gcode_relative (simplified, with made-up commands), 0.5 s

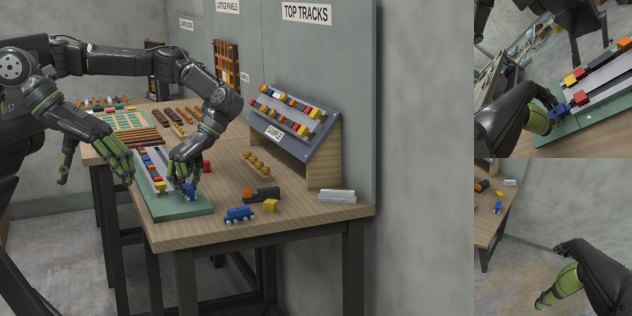R 501 -320 206, 0 1 -100, 96 29 0, 96, tips 15 -12 123, 21 106 124, 4 106 125, -13 107 122, -28 104 102. L 469 94 46, -2 -2 -100, 76 65 -2, 15, tips 15 -32 124, 23 -62 125, 5 -61 125, -10 -43 56, -22 -42 51. Base. Camera 1094 -1169 516, -35 89 -28, 94 35 -6

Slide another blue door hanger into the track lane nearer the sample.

T1 G91 G1 X-0.1 Y0.1 Z0.1
T2 G91 G1 X-23.3 Y25.4 Z0.7 A0.0 B0.2 C-3.7 S0.0
